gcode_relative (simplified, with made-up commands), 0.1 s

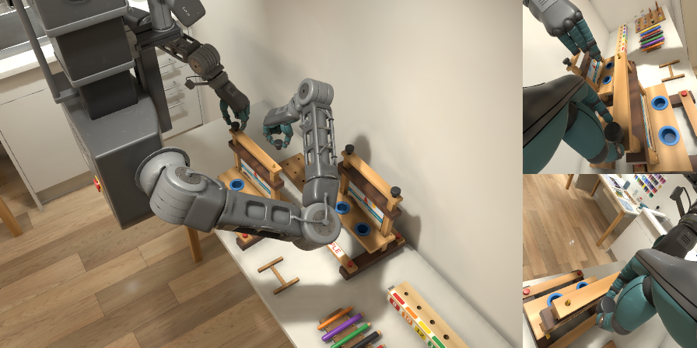R 418 -48 347, 4 1 -100, -60 80 -2, 12, tips 16 27 124, 16 64 125, 6 45 63, -10 43 56. L 370 121 315, 0 -1 -100, -44 90 -1, 20, tips 15 -22 124, 15 -71 126, 7 -43 74, -10 -40 66. Base. Camera -153 -947 1366, 34 59 -73, 85 -52 -3

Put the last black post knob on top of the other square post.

T1 G91 G1 X-5.6 Y-1.3 Z0.7 A-0.1 B0.4 C4.2 S0.0
T2 G91 G1 X0.0 Y0.0 Z0.0 A0.0 B0.0 C0.0 S21.2
